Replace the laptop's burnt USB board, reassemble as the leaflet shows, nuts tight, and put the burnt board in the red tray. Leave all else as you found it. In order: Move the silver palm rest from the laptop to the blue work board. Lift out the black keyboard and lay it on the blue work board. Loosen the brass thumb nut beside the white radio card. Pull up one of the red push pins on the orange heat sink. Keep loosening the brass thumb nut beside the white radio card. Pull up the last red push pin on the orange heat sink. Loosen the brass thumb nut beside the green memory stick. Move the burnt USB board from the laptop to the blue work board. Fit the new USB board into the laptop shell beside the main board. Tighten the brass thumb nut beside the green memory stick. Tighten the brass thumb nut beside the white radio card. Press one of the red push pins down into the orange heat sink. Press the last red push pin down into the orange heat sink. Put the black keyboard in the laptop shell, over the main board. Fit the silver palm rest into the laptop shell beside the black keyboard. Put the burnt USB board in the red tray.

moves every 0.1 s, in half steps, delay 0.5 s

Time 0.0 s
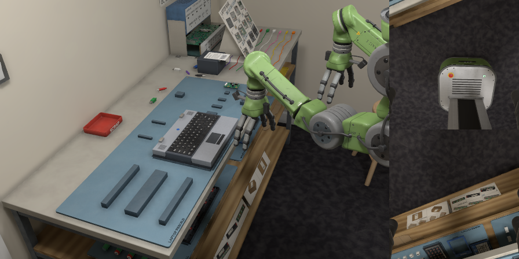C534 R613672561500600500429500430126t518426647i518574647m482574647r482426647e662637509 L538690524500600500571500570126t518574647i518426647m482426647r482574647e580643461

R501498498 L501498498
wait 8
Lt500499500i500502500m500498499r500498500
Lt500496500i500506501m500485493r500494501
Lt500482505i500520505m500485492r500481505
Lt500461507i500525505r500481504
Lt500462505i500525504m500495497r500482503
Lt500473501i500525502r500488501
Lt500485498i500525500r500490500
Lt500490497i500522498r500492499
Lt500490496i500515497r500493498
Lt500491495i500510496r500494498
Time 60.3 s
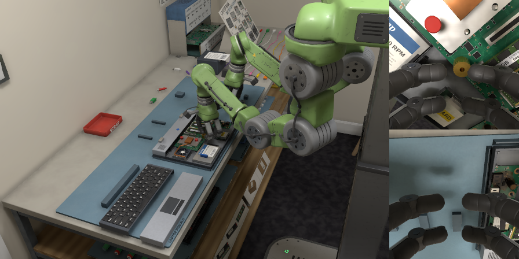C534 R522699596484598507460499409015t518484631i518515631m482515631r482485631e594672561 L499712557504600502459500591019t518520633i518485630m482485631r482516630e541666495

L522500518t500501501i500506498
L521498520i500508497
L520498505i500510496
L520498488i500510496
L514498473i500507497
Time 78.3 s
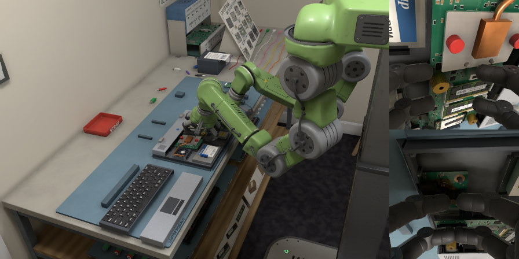C534 R510712580458589519460500409005t518490630i518510631m482506629r482494629e606684557 L491710559483591538408471526038t518527631i518473631m482473631r482527630e549681481

R498494499496500491500
R497492501494500486500
R495492502492500480500
R495492502491500478500t500505497i500491495m500494497r500506497
R495494502488500474500t500506496i500490494m500493496r500508496
R495494502488500471500t500507495i500489493m500491495r500509495
R493494501488500474500t500508495i500488493m500490494r500510494
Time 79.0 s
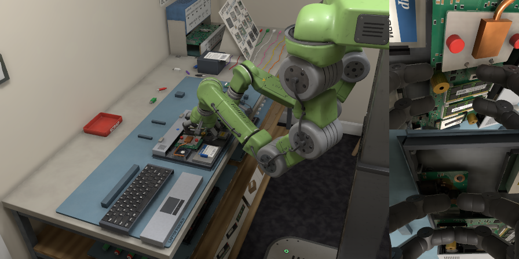C534 R510711580461591517460500409004t518490631i518510631m482506629r482494629e604684557 L491710559483591538408471526038t518527631i518473631m482473631r482527630e549681481

R499494497493500483500t500509494i500487492m500489493r500511493
R507494495i500486492
R515492492t500510494m500488493r500512493
R519490489i500485491
R522486488r500512493 Li500512494
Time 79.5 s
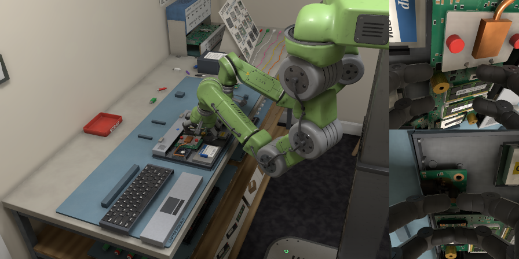C534 R509710580482598508460500408004t518490631i518510631m482506629r482494629e589679560 L491710559483591538408471526038t518527631i518473631m482473631r482527630e549681481

R521482490501500503500t501510493m500488493
R512472504503502508500
R501470521506504510500
R482480545506506510500 Li500512495
R465494565505508507500
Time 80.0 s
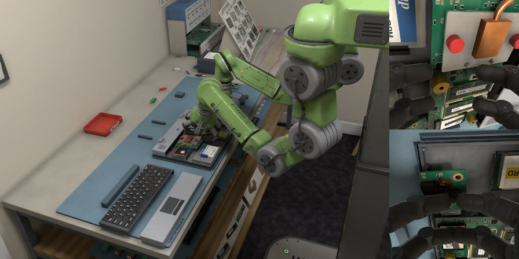C534 R511708579489599505460501408004t518490631i518510631m482505629r482495629e587676560 L491710559483591538408471526038t518527631i518473631m482473631r482527630e549681481

R459502573505510507500
R459502576507510508500
R460502574507510508500
R460502574507510508500
R460502574507510508500
